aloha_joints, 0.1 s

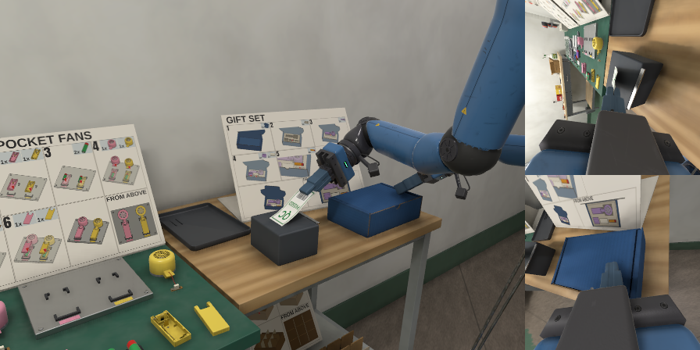R joints -19 -9 94 27 -39 -13, 489 -6 81, 60 51 -61, 42 -86 -30, 0. L joints -11 9 81 -57 -102 8, 469 323 134, -5 84 -54, 3 -53 -84, 0. Torso joints 781. Base. Camera -278 865 468, 83 -47 -31, -49 -87 2
[-0.196, 0.157, 1.406, -0.989, -1.780, 0.146, 0.00, -0.333, -0.156, 1.645, 0.476, -0.673, -0.228, 0.00, 0.781, 0.000, 0.000, 0.000]

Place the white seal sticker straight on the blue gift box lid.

[-0.182, 0.139, 1.554, -1.008, -1.815, 0.007, 0.00, -0.334, -0.145, 1.607, 0.466, -0.684, -0.224, 0.00, 0.780, 0.000, 0.000, 0.000]
